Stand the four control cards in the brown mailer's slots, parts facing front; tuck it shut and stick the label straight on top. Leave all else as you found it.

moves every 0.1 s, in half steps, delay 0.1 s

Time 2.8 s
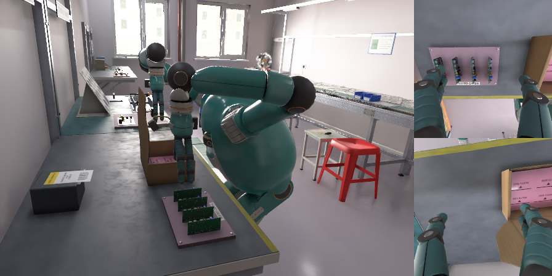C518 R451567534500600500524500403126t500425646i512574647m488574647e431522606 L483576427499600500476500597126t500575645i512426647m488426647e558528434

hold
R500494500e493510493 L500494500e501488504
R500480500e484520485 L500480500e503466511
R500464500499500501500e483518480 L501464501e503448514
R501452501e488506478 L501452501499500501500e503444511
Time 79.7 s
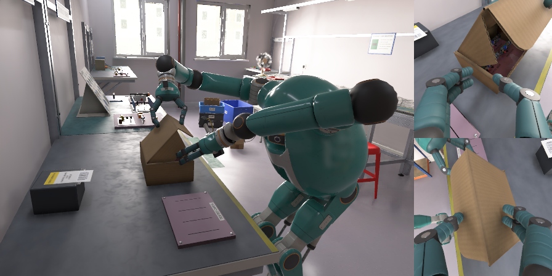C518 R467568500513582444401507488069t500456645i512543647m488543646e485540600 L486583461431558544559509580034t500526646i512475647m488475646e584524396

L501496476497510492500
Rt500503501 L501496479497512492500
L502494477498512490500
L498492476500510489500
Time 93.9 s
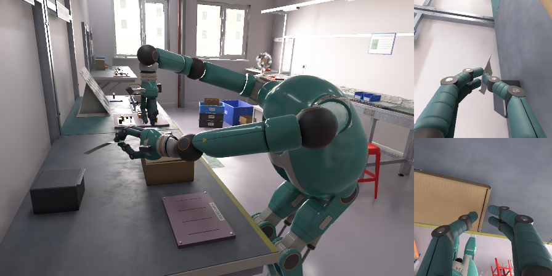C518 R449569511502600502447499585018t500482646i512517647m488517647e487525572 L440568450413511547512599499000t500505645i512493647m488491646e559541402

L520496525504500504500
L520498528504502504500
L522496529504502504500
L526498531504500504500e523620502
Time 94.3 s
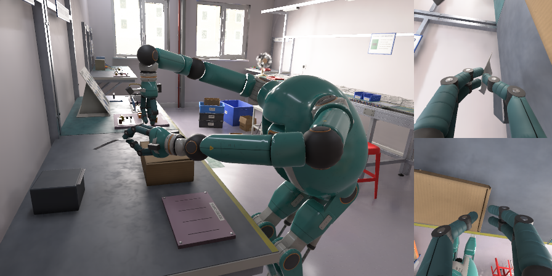C518 R449569511502600502447499585018t500482646i512517647m488517647e487525572 L444567456413508548510599502000t500505645i512493647m488491646e564551400

L530498529503498506500e523622511
R500500500 L529496528504496507500e520596517
L530492532507498507500e514578520
L540500545509500508500e517592531
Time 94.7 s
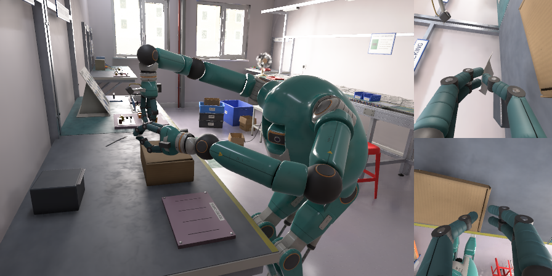C518 R449569511502600502447499585018t500482646i512517647m488517647e487525572 L451567462412503547506600505000t500505645i512493647m488491646e568574401

L556506563510498510500i500508497e523616548
L566504572511498511500e529622565
L568504574513498513500e531616574
L562504568513498510500e529598576
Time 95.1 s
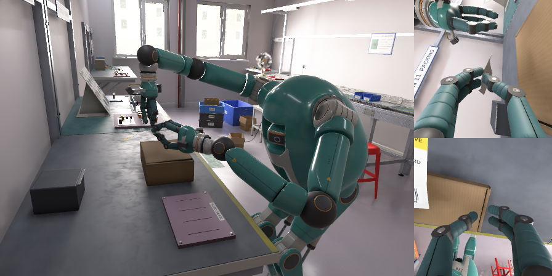C518 R449569511502600502447499585018t500482646i512517647m488517647e487525572 L463568476411494546499599513000t500505645i512493647m488491646e573597411

L556510560511498503500e528580572
L542514546513498493500e519552555
R501500496 L526520528512498481500
R501500484 L512522514509500473500
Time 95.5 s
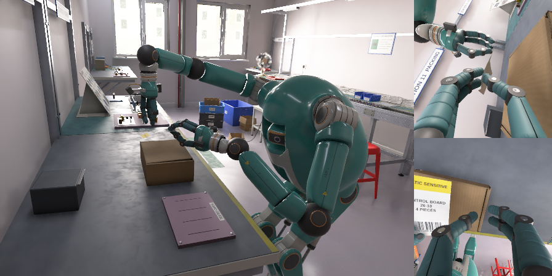C518 R449569511502600502447499585018t500482646i512517647m488517647e487525572 L474570487410491543501598522000t500505645i512493647m488491646e579615426

R505498469 L504520504509500467500
R506498450 L500518500509500464500
R507498435 L501516501511500463500
R510498429500498500500 L503512500509500467500
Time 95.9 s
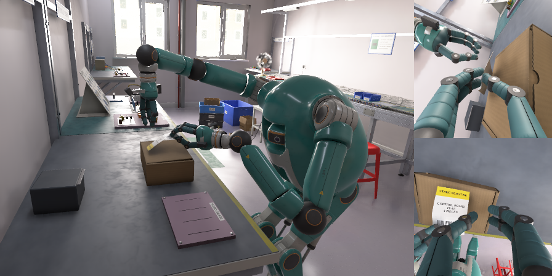C518 R450569503502600503447499585018t500482646i512517647m488517647e488525565 L475575488410510543524592529000t500505645i512494647m488491646e576615427

R512498428 L501508499508500472500
R509508439 L500506500505500477500
R509520456 L500504500503500486500
R507532476
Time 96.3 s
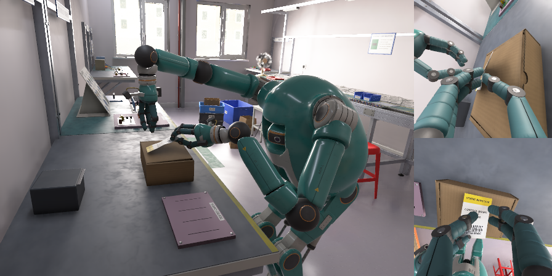C518 R452570489502600503447499585018t500482646i512517647m488517647e494526547 L475577488414525544542584534000t500505645i512493647m488491646e571611426

R506540491
R506536500
R503526503
R501512501
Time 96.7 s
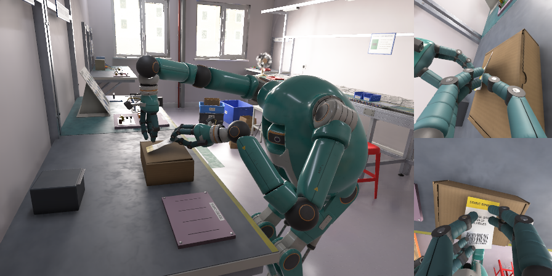C518 R453578487502600503447499585018t500482646i512517647m488517647e493530547 L475577488414526544543584534000t500505645i512493647m488491646e570611426

hold
hold
hold
R503502500
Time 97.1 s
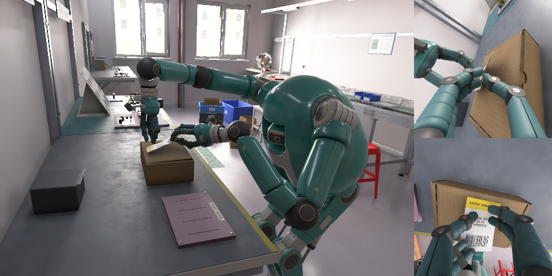C518 R454579487502600503447499585018t500482646i512517647m488517647e493531548 L475577488414526544542584534000t500505645i512493647m488491646e570611426

R507502501
R510502504
R509502506e492494517
R510502504e495494514
